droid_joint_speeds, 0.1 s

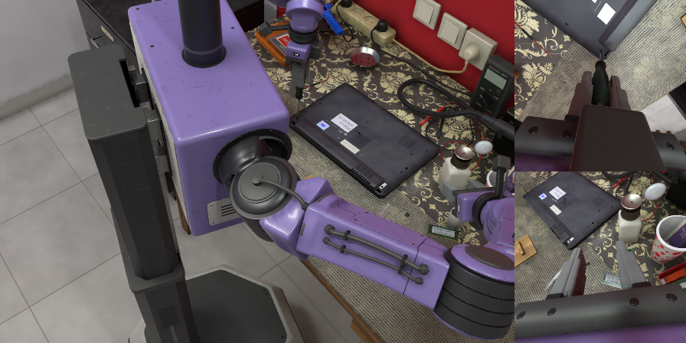R joints 111 57 38 103 3 -35 87, 512 -169 177, 20 79 -58, 97 -24 0, 42. L joints 79 81 86 137 48 97 166, 344 266 164, 0 -1 -100, -66 -75 1, 23. Torso joints 784. Base. Camera -107 -685 1096, 21 59 -78, 94 -34 -1

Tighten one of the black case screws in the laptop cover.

[-0.01, 0.00, 0.00, -0.01, 0.00, 0.00, -0.01, 0.56, -0.02, -0.02, -0.04, -0.03, -0.02, -0.05, -1.06, 1.00, 0.002, 0.000, 0.000, 0.00]
